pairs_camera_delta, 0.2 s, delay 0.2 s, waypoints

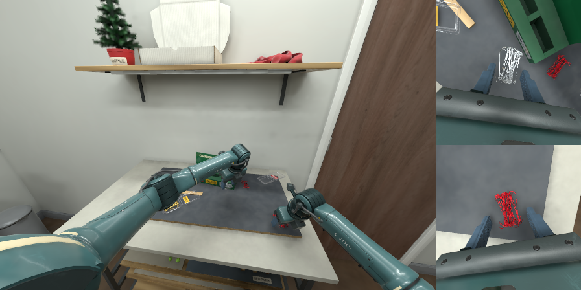R 260 309 582, -6 68 73, 98 -8 16, 66. L 49 186 688, -17 74 65, 87 -20 45, 47. Base. Camera 547, 0 -91 -41

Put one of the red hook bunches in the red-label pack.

R: position x=+0 y=+2 z=+2 rotation rx=+0.2 ry=-0.6 rz=-0.6 grip=-22 | L: position x=+0 y=+0 z=+0 grip=-3 | base forward=+0 left=+0 turn_left=+0.0
